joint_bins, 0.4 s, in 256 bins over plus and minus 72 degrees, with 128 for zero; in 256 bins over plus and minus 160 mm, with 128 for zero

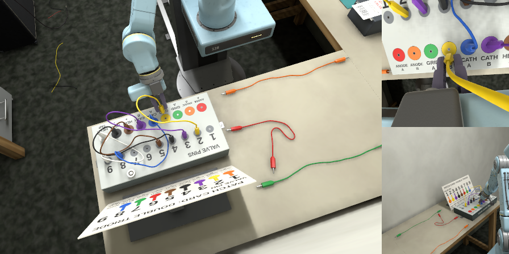R joints 51 28 5 115 46 32 -106, 466 -322 107, 52 5 -85, 7 -100 -1, 13. Torso joints 453. Camera 871 -313 780, -42 7 -91, 30 95 -7

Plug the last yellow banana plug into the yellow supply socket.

125 130 127 125 126 128 132 0 128
